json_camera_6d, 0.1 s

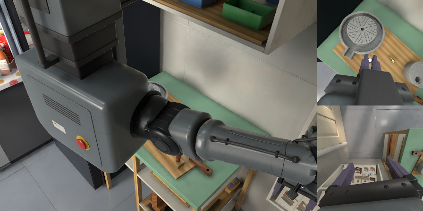R 436 306 912, -1 74 67, -81 -40 43, 94. L -59 -48 1408, 16 23 96, 95 24 -22, 12. Base. Camera 1125, 1 -74 -67
{"right": {"position": [0.436, 0.306, 0.912], "rotation": [-0.587, 0.542, -0.601, -0.809, -0.400, 0.430], "gripper": 0.094}, "left": {"position": [-0.059, -0.048, 1.408], "rotation": [0.279, -0.943, 0.179, 0.947, 0.239, -0.216], "gripper": 0.012}, "base": [0.000, 0.000, 0.000]}

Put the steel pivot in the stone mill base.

{"right": {"position": [0.436, 0.306, 0.912], "rotation": [-0.587, 0.542, -0.601, -0.809, -0.400, 0.430], "gripper": 0.094}, "left": {"position": [-0.063, -0.088, 1.456], "rotation": [0.188, -0.974, 0.128, 0.974, 0.169, -0.149], "gripper": 0.000}, "base": [0.000, 0.000, 0.000]}
